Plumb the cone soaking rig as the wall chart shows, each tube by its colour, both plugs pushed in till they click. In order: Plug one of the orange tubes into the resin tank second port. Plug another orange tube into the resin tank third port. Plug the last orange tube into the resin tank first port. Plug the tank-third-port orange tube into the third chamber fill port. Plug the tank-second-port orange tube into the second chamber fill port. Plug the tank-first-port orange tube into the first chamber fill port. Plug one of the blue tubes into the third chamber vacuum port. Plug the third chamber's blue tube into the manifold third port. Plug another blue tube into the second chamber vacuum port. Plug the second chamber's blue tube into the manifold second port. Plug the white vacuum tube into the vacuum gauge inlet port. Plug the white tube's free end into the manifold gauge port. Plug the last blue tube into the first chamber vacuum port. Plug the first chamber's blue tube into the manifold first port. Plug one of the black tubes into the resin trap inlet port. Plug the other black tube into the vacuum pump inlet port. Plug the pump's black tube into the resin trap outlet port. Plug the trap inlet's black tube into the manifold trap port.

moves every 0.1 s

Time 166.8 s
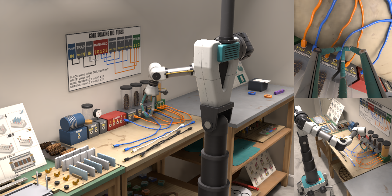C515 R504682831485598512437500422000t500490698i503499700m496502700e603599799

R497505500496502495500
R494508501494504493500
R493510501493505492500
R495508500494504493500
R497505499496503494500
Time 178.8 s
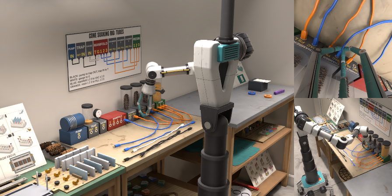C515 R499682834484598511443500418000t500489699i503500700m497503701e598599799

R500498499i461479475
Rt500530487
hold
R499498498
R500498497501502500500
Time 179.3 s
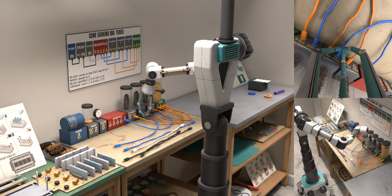C515 R499682834484598511443500418000t500490698i502499699m497503700e598599799

R499498496501503501500
R499498497501504501500
R498498498
R497498499
R494498501t500527489i465482479m534478479
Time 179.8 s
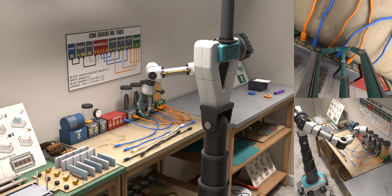C515 R499682834484598512439500421000t500490698i502499699m498503700e598599799

R492497503t500530487i462480476m537477476
R491496504
R491494504501500501500
R491493503
R491494502
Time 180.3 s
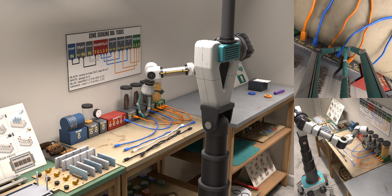C515 R498682834485598512439500421003t500489699i502498699m505508698e596599798

R491495502
R490496502
R491497502
R491498503
R492497505
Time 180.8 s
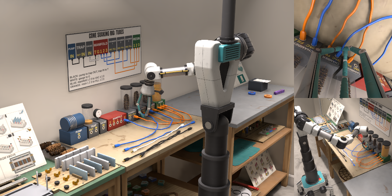C515 R497683835485598512438500421003t500489699i502497699m506507698e595600798

R493496505
R494494504
R495493502
R495492502
R494491502
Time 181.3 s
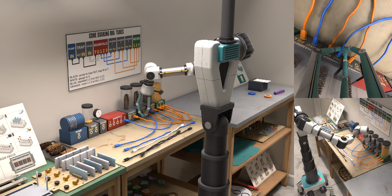C515 R497683835485598512439500421003t500490698i502497699m506507698e595600798

R493492501
hold
R494495500
R498496498
R500496497
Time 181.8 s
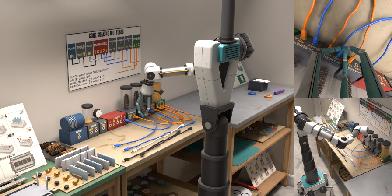C515 R497683835484598512439500421003t500490698i502496699m506507698e595600798

R501497497
hold
hold
hold
R500497498500500500500
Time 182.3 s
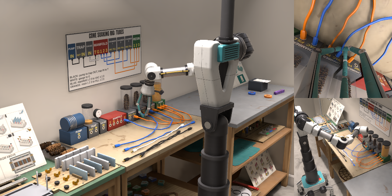C515 R497683835484598512439500421003t500490699i502497699m506507698e596600798

hold
hold
hold
hold
hold
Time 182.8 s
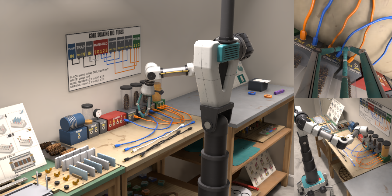C515 R497683835484598512439500421003t500490698i502497699m506507698e596600798

Rm530476479
Rt500524490i470487483m522481484
Rt500510496i490499494m503492495
Rt500497501i508509500m486502501
Rt500495501i512511501m481500502
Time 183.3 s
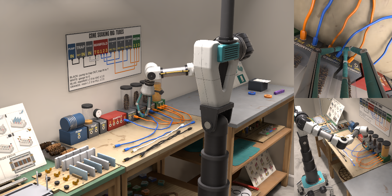C515 R497683835484598512439500421005t500488699i504501698m498510698e596600798

Rt500494501i514511502
R501497498t500495500
Rt500499500i502501500m494501501
Rt500501500i499499500m494501501
Rm493501501
R500498499i499499500
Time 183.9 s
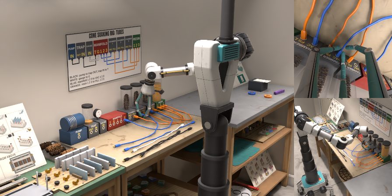C515 R497682835484598512439500421018t500484699i514508700m489507699e597600799

R500494498m493502501
R502489497m492502501
R502479490500498500500
R502470482500496499500e507486506
R496469464499489498500m500501500
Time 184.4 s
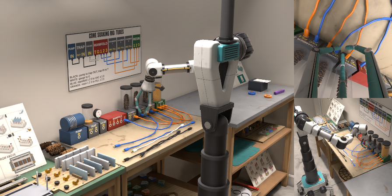C515 R498675831483598512441500419023t500484699i514508699m482509700e599597800

R488473449499483498500m504499499
R480481436499478498500
R476488431499476497500m503499500
R475494430499475497500
R474498430499475497500
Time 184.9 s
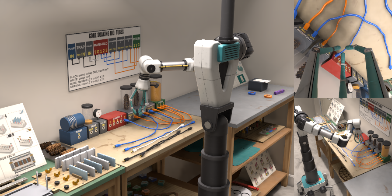C515 R489669804484599506471501404020t500484699i514508699m486508700e594596800

R475500430499475497500
R474500429499475497500
R475501429499474497500e465504489
R474501429499474498500e462501488
R474501430500475498500e460502485
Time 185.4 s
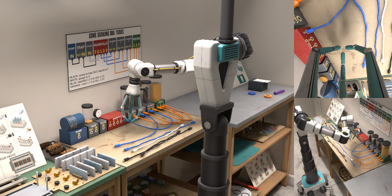C515 R478670773487599499509500400020t500484699i514508699m486508700e578598795

R474500430500475498500
R475501429501475498500
R475501430501475497500
R476501434501477498500
R478500440501479498500
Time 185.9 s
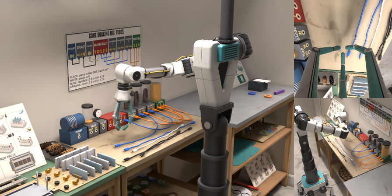C515 R467671744492600496544500410020t500484699i514508699m486508700e559599785

R483500452500483499500
R487500463500487499500
R492500476500491500500
R495499485500495500500
R498499492500497500500
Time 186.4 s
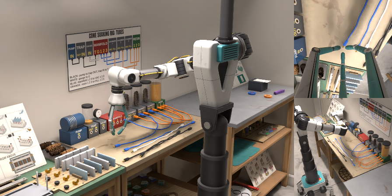C515 R463671731494600496558500419020t500484699i514508699m486508700e549599778

R499499496
hold
R500499498
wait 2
R507508500
R513518502
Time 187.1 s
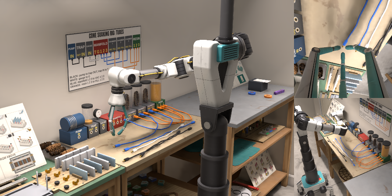C515 R464672730494600495559500419020t500484699i514508699m486508700e548599777

R519529503500499500500
R519534504
R514532502
R507526501
R502518499
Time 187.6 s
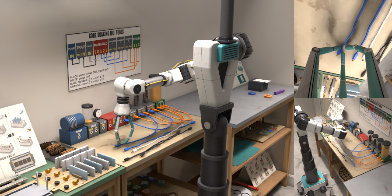C515 R470685732494600495560500420020t500484699i514508699m486508700e555606779

R500511498
hold
hold
hold
hold
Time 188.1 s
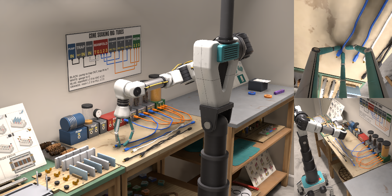C515 R470687732494600495560500420020t500484699i514508699m486508700e555607778

hold
R500500499
hold
hold
hold
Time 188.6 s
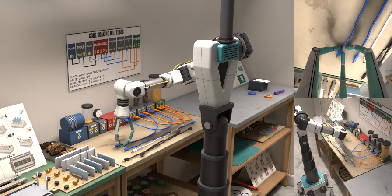C515 R470688732494600495560500420020t500484699i514508699m486508700e555607778

R501501500t500505500i496498500m505497500
R502502500
Rt500505500m505497500
R501502499t500499499i497498500m500500499
Rt500498500i497498501
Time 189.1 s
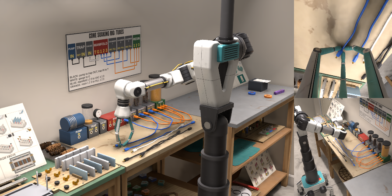C515 R470688732494600495560500420013t500486699i509506699m488508700e555607778

R501502499i497498501
Ri497498501
Ri496497500
Ri496497500
R500501499i496497500
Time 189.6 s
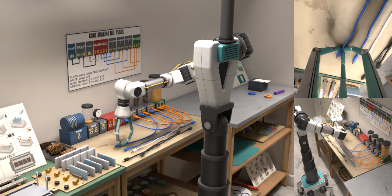C515 R470688732494600495560500420010t500486700i505503699m488507699e555607778

R500498499i496497500
R500493500
R501481503500501500500i495497500
R503469509500504501500t500506498i493496497m505496498
R508464528500510502500t500518493i480488489m520488491
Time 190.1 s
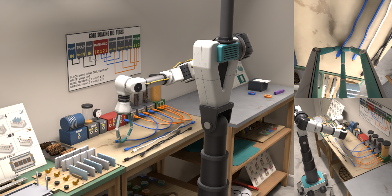C515 R471681734493600495558500418006t500486700i502502700m491506698e556605780

R513467548499517502500t500528488i468481480m531482484
R516475561498524503500t500523491i473484484m523486488e539487530
R516484563498529503500t500514495i483490491m511493495
R515492558499533503500i483490492m510493496
R513497553500535503500
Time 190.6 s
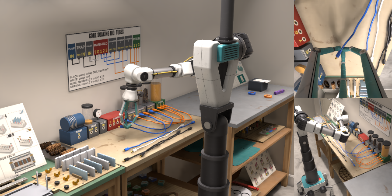C515 R476673760487599497522500402002t500487699i502501699m495504697e571601791

R512502549500536502500
R511504546501536502500
R510506544501537502500
R510506543501537503500
R509508543501537503500
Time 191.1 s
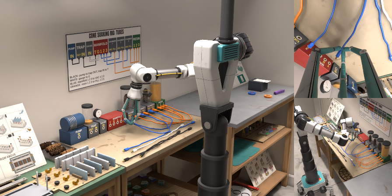C515 R481675781484599505467500406002t500487699i502501699m495504697e582603794

R507508543502535502500
R500512539502528501500
R492514532502519501500
R488514522501510501500
R489511514
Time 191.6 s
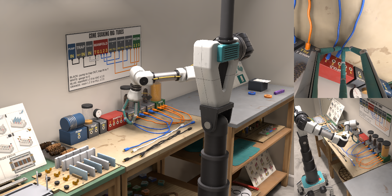C515 R479681796485598512438500422002t500487699i502501699m495504697e582606792

R492506507
R495502502
R498500500
hold
hold
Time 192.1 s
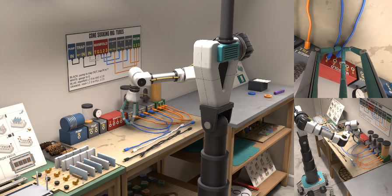C515 R477683798485598512438500422002t500487699i502501699m496504697e580606791

hold
R495501500
R491503502
R489503503
R492501503
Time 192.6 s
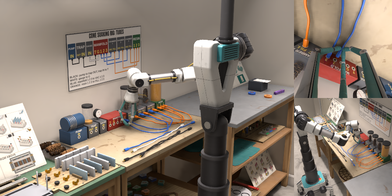C515 R475684799485598512438500422002t500487699i502501699m496504697e578607791

R495499503
R496498503
R496498502
R496498501
R498496500
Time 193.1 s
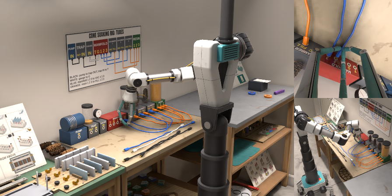C515 R473684800485598512438500422002t500487699i502501699m495504697e576606790

R499493500501501501500
R499491500t500516494i481489490m512492494
R498491500t500519494i477487488m516490493
R497493501501500501500t500522492i474485485m519488490
R496495502t500524490i470483483m522486488
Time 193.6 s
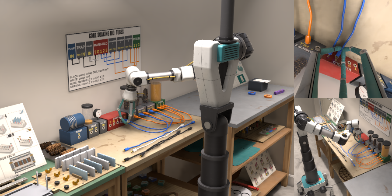C515 R473682801484598513437500422001t500487699i502501699m496504696e576606790

R496497501t500527489i467481480m526483486
Rt500530487i463479477m528482484
hold
hold
R498497500501501501500
hold
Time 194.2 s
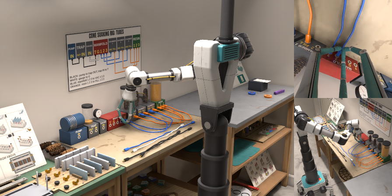C515 R472681801484598513437500422000t500488699i502501699m497503696e575606790

R495497502501501501500
R493497504
R490497506
R489496508
Ri463479477
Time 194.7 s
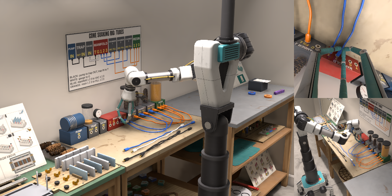C515 R471682802485598513436501423000t500488699i503501699m498504696e573605790

hold
R497496501
R500496499e505497504
R501497498
R502497498
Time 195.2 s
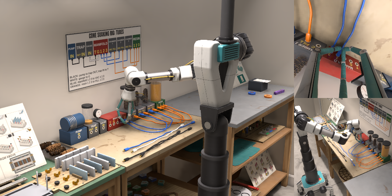C515 R471682802484598514436500423000t500488699i502501699m497503696e574605790

R501497498
hold
hold
Rt500527489i467482480m524484487
Rt500515494i484491490m511492495
Rt500502499i504503498m495501502
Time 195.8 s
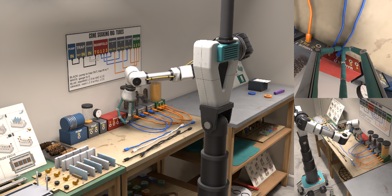C515 R471682802484598514436500423001t500487699i503502699m497504696e575605790

Rt500497501i511507500m489505504
Rt500496501i513507501m489504504
Rm491503502
Ri502501500m493502501
Rm493502501
Rm492501501
Rt500501500
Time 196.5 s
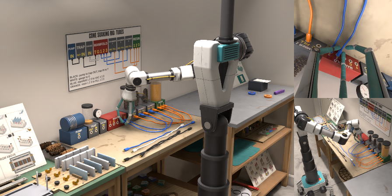C515 R471681802483598514436500423018t500484700i514508699m489508699e575605791

R500496498m491501502
R501491497m491502502
R504483493500499500500m491502502
R507474487499496499500
R509472474499490499500m501500500
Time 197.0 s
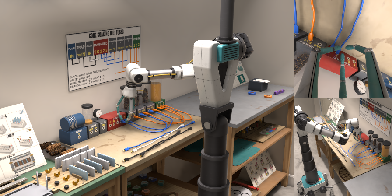C515 R473675799483598513439500421023t500484700i514508699m480509701e576604792

R510474460499481498500m505499499
R509481448499474498500m506499499
R508487443499470497500
R508493441499469497500
R508497442499469497500
